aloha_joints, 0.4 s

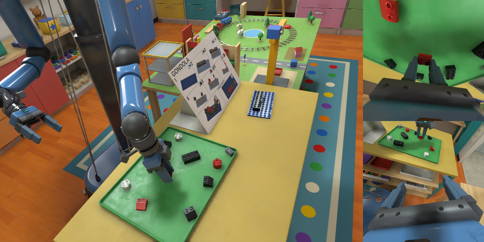R joints -1 -15 108 55 -72 81, 418 -38 159, 33 78 -53, 92 -15 35, 94. L joints 15 19 67 -15 -82 75, 539 400 59, 2 27 -96, -100 2 -2, 31. Torso joints 754. Base. Camera 1035 551 709, -76 -12 -64, -6 99 -12
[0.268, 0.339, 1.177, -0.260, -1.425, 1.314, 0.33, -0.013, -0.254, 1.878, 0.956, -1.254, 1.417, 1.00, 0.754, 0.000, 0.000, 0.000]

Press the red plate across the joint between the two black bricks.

[0.445, 0.331, 1.315, -0.262, -1.500, 1.323, 0.00, -0.012, -0.254, 1.877, 0.956, -1.254, 1.417, 1.00, 0.754, 0.000, 0.000, 0.000]
